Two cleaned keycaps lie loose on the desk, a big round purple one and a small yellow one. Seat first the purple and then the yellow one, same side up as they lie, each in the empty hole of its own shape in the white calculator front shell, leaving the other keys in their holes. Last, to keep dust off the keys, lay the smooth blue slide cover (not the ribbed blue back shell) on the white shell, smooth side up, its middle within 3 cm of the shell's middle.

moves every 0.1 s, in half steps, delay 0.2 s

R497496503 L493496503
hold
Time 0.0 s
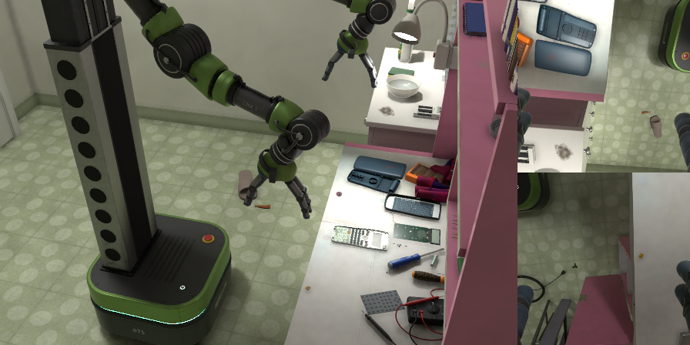C536 R507712505500600500596500472126t500425646i512574647m488574647e453627543 L565691629500600500404500528126t500575645i512426647m488426647e506604653

hold
R496498502
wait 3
L493496505
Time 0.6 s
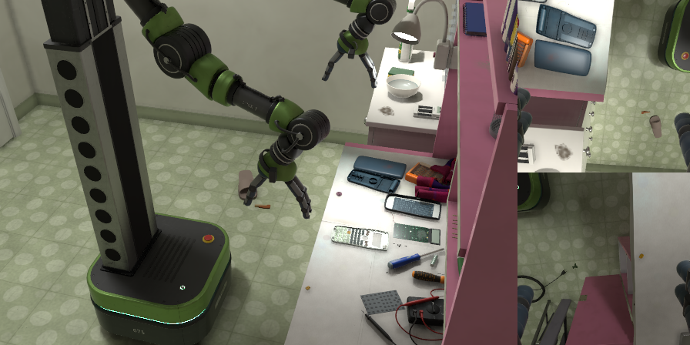C536 R507712505500600500596500472126t500425646i512574647m488574647e453627543 L565691629500600501404499528126t500575645i512426647m488426647e506603653

hold
Rt500501500i500499500m500499500 Lt500499500i500501500m500501500
R501498506500496500500t500509500i500491500m500491500 L497500503498500494500t500491500i500509500m500509500
R504498515500488500500t500512500i500488500m500488500 L504510505495498489500t500488500i500512500m500512500
R509500527499478498500t500511500i500489500m500489500 L508520508493494479500t500489500i500511500m500511500
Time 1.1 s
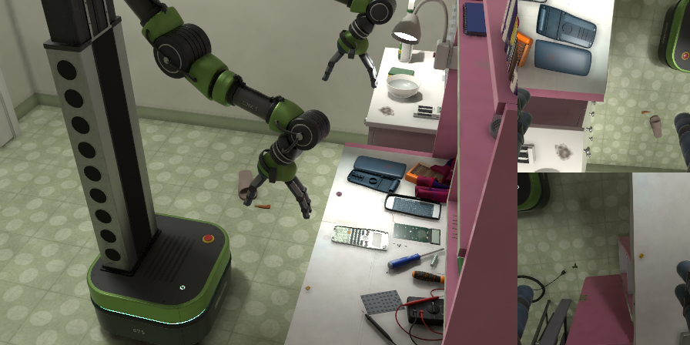C536 R507712505500600500596500473126t500428646i512571647m488571647e453627543 L566691629500600500404500528126t500573646i512429647m488429647e506604653

R513500536499470498500t500510499i500490499m500490499 L514528507490490472500t500489500i500511500m500511500
R518502542497462499500t500511500i500489500m500489500 L515534509486484467500t500496501i500503501m500503501
R522502545498458501500t500511500i500489500m500489500 L520536507483478466500t500486501i500511501m500511501
R523504549498456501500t500512500i500488500m500488500 L520536507482472468500t500499500i500501500m500501500
